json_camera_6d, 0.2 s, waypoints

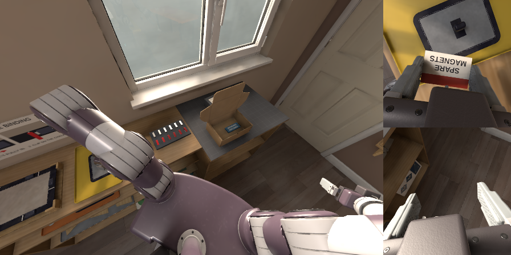R 560 230 476, 43 0 90, 86 30 -41, 94. L -460 180 688, -42 52 75, 6 -81 59, 74. Base. Head 23 54. Camera 774, 0 -58 -81
{"right": {"position": [0.560, 0.230, 0.476], "rotation": [0.265, -0.955, -0.131, 0.863, 0.296, -0.410], "gripper": 0.094}, "left": {"position": [-0.460, 0.180, 0.688], "rotation": [-0.907, -0.288, -0.308, 0.056, -0.805, 0.590], "gripper": 0.074}, "base": [0.000, 0.000, 0.000], "head": [0.400, 0.948]}

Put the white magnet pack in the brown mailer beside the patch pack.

{"right": {"position": [0.560, 0.230, 0.476], "rotation": [0.267, -0.955, -0.130, 0.864, 0.297, -0.406], "gripper": 0.094}, "left": {"position": [-0.406, 0.159, 0.687], "rotation": [-0.891, -0.408, -0.202, 0.228, -0.784, 0.577], "gripper": 0.071}, "base": [0.000, 0.001, -0.001], "head": [0.386, 0.944]}
